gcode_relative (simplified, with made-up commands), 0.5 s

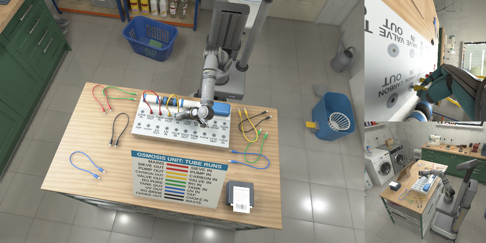R 467 -210 76, -56 -27 -78, 43 -90 1, 2, tips 13 28 104, 13 48 106, 5 38 53. Base. Camera 1065 -116 1191, -45 -5 -89, -16 99 2

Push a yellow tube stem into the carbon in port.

G91 G1 X-0.1 Y-0.4 Z-9.8 A0.0 B0.0 C0.0 S0.0
